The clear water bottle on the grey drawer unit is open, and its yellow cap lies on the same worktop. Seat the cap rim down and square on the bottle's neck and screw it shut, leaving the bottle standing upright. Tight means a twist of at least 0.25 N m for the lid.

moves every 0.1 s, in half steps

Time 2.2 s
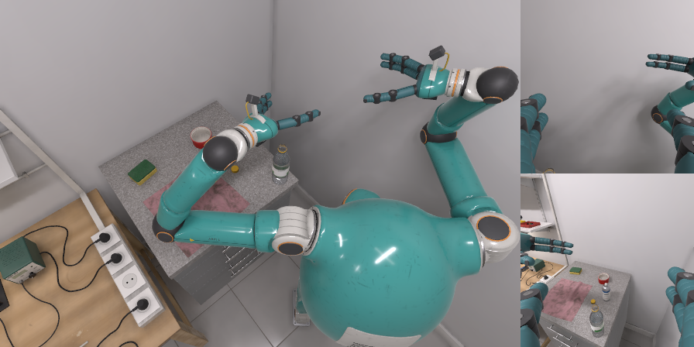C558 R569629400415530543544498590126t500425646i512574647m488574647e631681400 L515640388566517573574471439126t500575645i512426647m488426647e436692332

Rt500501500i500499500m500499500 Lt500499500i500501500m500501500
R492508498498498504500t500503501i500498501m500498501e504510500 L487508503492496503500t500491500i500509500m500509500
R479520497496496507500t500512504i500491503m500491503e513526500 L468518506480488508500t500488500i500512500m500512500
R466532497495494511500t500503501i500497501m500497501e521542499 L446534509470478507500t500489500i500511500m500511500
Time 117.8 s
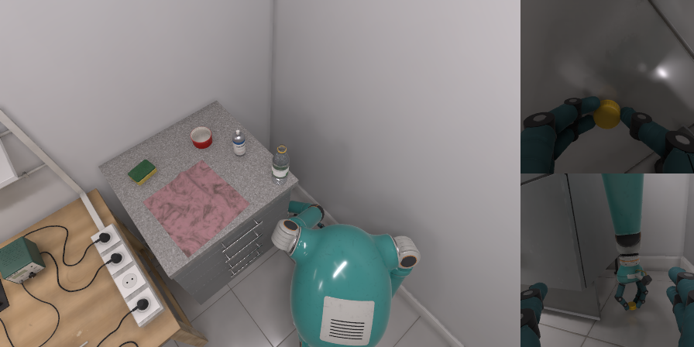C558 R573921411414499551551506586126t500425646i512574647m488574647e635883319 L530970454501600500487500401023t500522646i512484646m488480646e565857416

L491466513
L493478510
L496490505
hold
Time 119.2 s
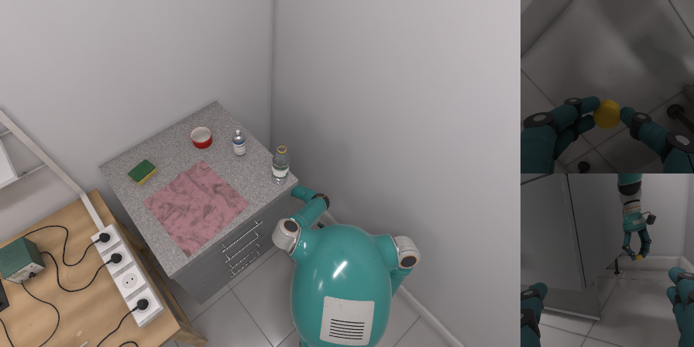C558 R573921411414499551551506586126t500425646i512574647m488574647e635883319 L518927476503599511499511401023t500522646i512484646m488480646e570841424

L474266557518470495500t500488496i500509497m500510497e523426520
L487264536517468497500t500487495m500511496e527422513
L498284513514468498500t500487496e530428503
L507314495512470499500e527444495
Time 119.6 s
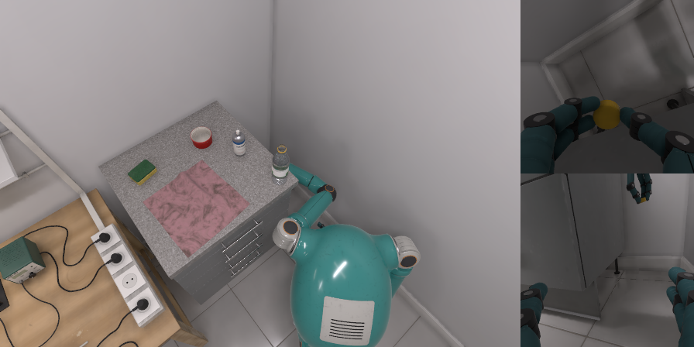C558 R573921411414499551551506586126t500425646i512574647m488574647e635883319 L515878485501597524522524405022t500521645i512484646m488480646e576825427

L512350486509476500500e524454492
L512388484506482501500e521466490
L510422485504486500500e515476492
L505456489504492500500e510486494
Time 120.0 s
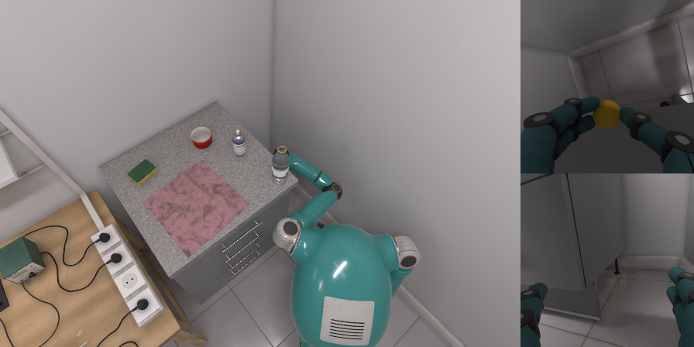C558 R573921411414499551551506586126t500425646i512574647m488574647e635883319 L518851482497595530535529411022t500522646i512484646m488480646e580817425

L502482496e504496497
hold
hold
hold
hold
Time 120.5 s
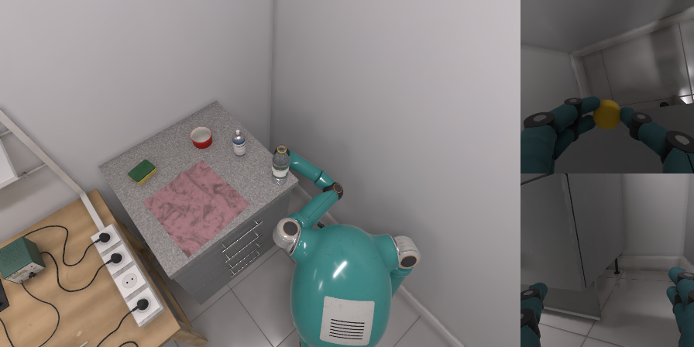C558 R573921411414499551551506586126t500425646i512574647m488574647e635882319 L518849481497595531536530412022t500522646i512484646m488480646e581816425

R501494498 L500496500
R501482498e498488495 L501484498e496496500
R498468499e496476494 L501466498e493486501
R500452500e497468492 L501450498e491472500
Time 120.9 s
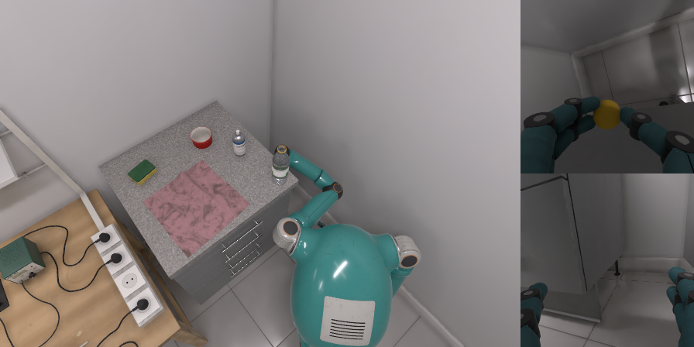C558 R573917411414500551551506586126t500425646i512574647m488574647e634880318 L518845481497595531536530412022t500522646i512484646m488480646e580815425

R500444500e499464488 L500442500e491462500
R500450500e499464493 L500448500e493460496
R499456502502500501500e499464497 L500454500e494460495
R501456503e500464500 L500458500e495460493
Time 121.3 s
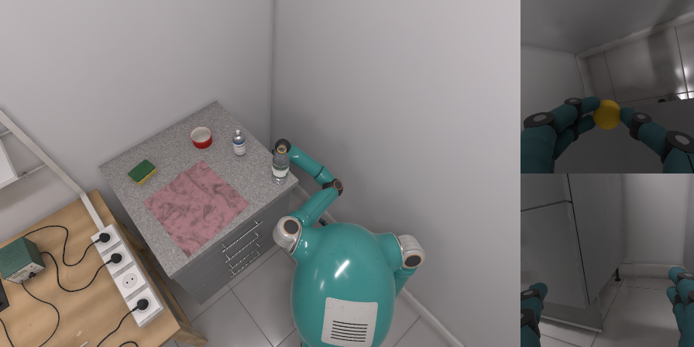C558 R572906411414499551551505586126t500425646i512574647m488574647e634872316 L518834481497595531536530412022t500522646i512484646m488480646e578806424

R501458503e500462500 L500460500e495460491
R500460500e498460499 L500462500e494460490
R500464500e497460501 L499466502e494462490
R501476498498500499500e496462505 L499478502e495468488
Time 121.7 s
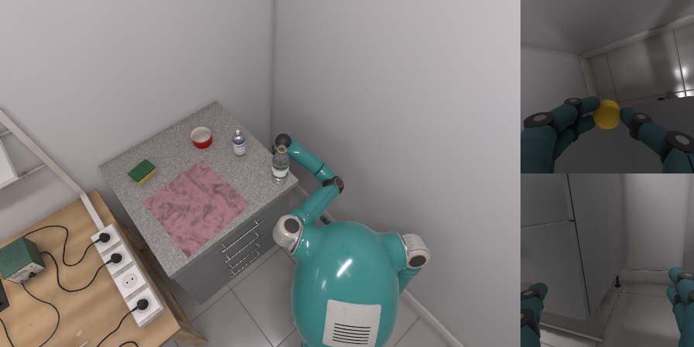C558 R573898411414499551551505586126t500425646i512574647m488574647e634863316 L518826481497595531536530412022t500522646i512484646m488480646e577797422

R500492500 Le497486492
L502502501
hold
hold
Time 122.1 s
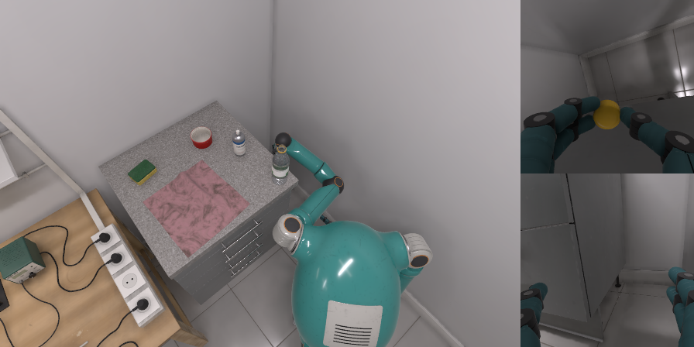C558 R573896411414499551551506586126t500425646i512574647m488574647e633861317 L518825481497595531536530412022t500522646i512484646m488480646e577796421

hold
hold
R500496500 L500494500
R500488500e498488499 L500486500e498488499
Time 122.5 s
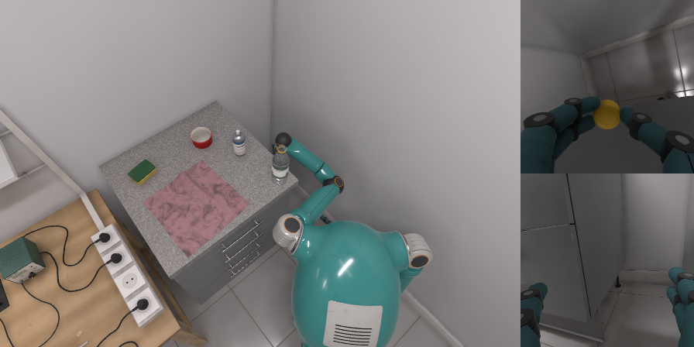C558 R573896411414500551551506586126t500425646i512574647m488574647e633861316 L518824481497595531536530412022t500522646i512484646m488480646e577795421

R500480500e497480501 L500478500e495478496
R500474500e499472502 L500472500e496470494
R500468500e499468502 L499470497e495464491
R500462500e499460502 L499460497e496456489
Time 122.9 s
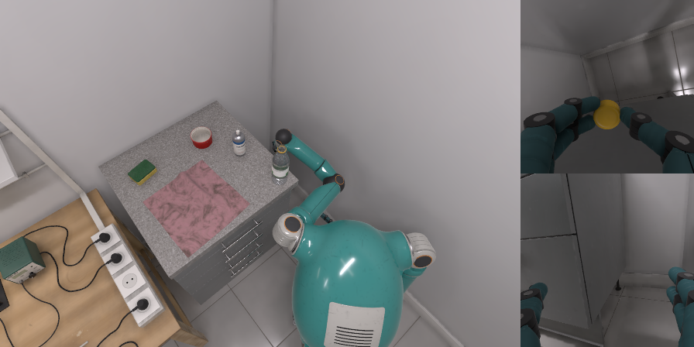C558 R573890411414499551551506586126t500425646i512574647m488574647e633855316 L518818481497595531536530412022t500522646i512484646m488480646e576789420

R500456500e497456501 L500454500e495450488
R502450501502500501500e498456499 L500450500e494446490
R500448500e499456497 L500448500e495448493
R499452502e499458497 L500450500e495450491
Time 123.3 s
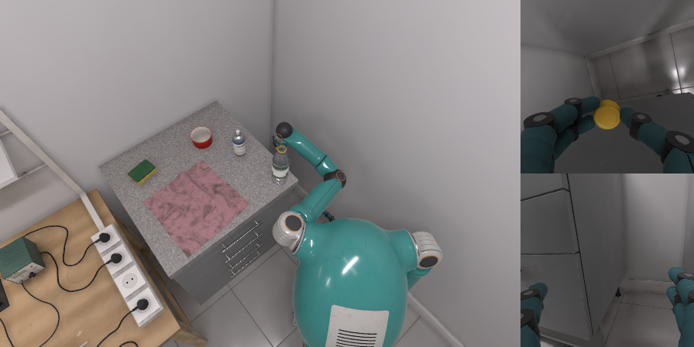C558 R573878411414499551551505586126t500425646i512574647m488574647e633846316 L518805481497595531536530412022t500522646i512484646m488480646e574778418

R499456502e498460499 L500456500e495454491
R500460500e498460499 L500462500e495456491
R500460500e498460499 L500460500e495456491
R500458500e500460500 L500458500e497454492
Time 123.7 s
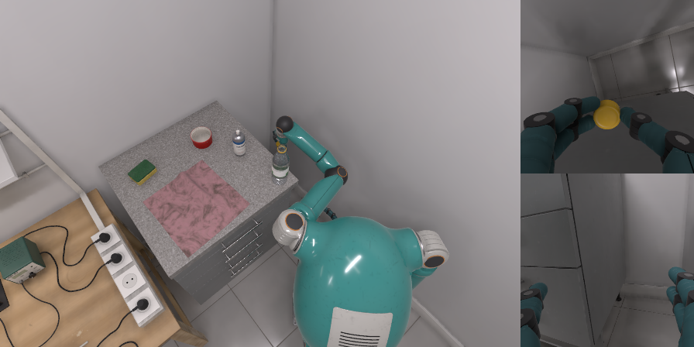C558 R573869412414499551551505586126t500425646i512574647m488574647e633837316 L518796481497595531536530412022t500522646i512484646m488480646e573768416

R500462500e500460500 L500462500e497456492
R500460500e498460499 L500460500e497456492
R500460500e498460499 L499460502e496458494
R500458500e498460499 L499458502e496456494
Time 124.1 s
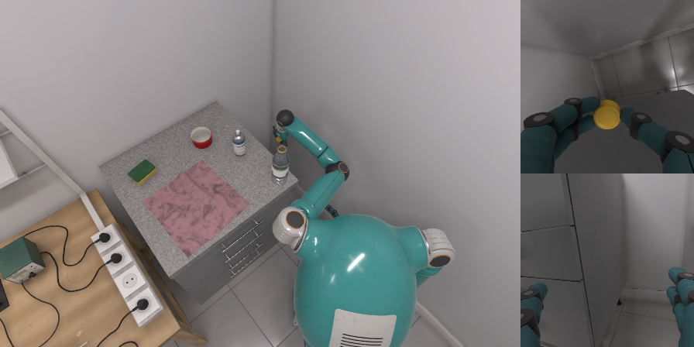C558 R573861412414499551551505586126t500425646i512574647m488574647e632828316 L518789481497595531536530412022t500522646i512484646m488480646e572758415

R500456500e499460497 L500456500e496456494
R501458503e500462500 L500458500e498456495
R501460503e500464500 L500460500e498458495
R500462500e498464499 L502462501e498460495
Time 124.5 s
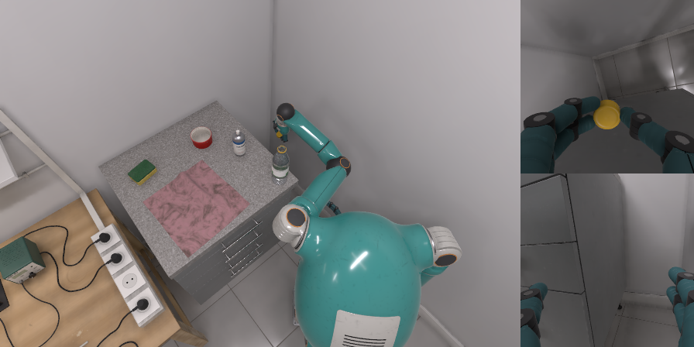C558 R573852412414499551551505586126t500425646i512574647m488574647e632820316 L518779481497595531536530412022t500522646i512484646m488480646e572748414

R500460500e499462497 L502462501e498460495
R500462500e500462500 L500462500e498458495
R500458500e501462498 L500458500e498456495
R500458500e499462497 L500458500e498458495
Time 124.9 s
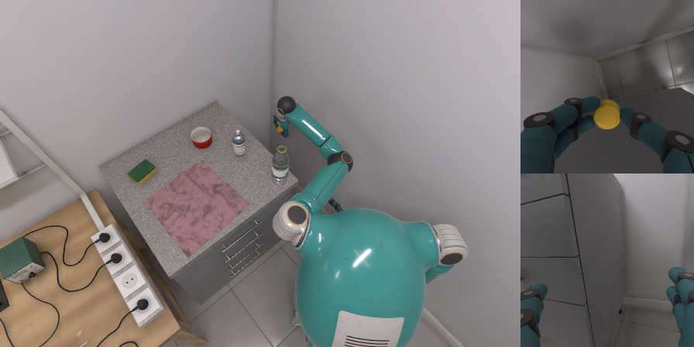C558 R573842412414499551551505586126t500425646i512574647m488574647e632811315 L518769481497595531536530412022t500522646i512484646m488480646e571739413

R500460500e498462499 L500458500502500501500e498458495
R499458502e498462499 L500456500e498456495
R499458502e500462500 L500456500e495456496
R500458500e500460500 L500458500e495456496
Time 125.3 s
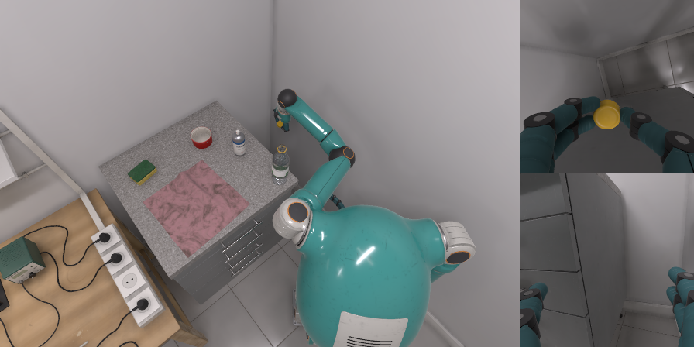C558 R573833412414499551551505586126t500425646i512574647m488574647e632803315 L518760481496595532536531412022t500522646i512484646m488480646e570729412

R502458501e500458500 L500458500e495452496
R500458500e497458501 L500456500e496450494
R500458500501500498500e497458501 L500456500e495452493
R499456502e499456502 L500454500e495450493
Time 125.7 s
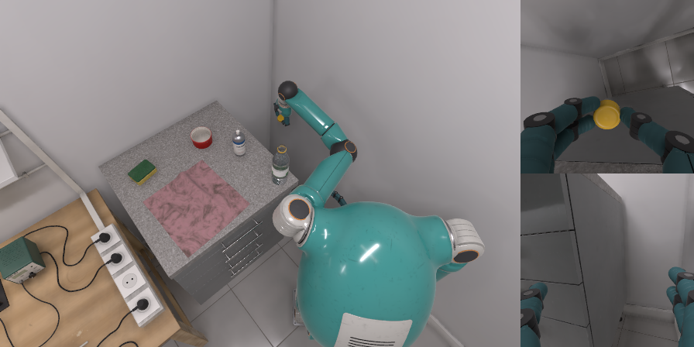C558 R573823412414499551551504586126t500425646i512574647m488574647e631794315 L518751481496595532536531412022t500522646i512484646m488480646e569719410

R499456502e498456504 L500454500e494448490
R500458500e496456503 L500458500e493450488
R500460500e496456503 L500460500e493450488
R502458501e496456503 L500458500501500498500e491448487
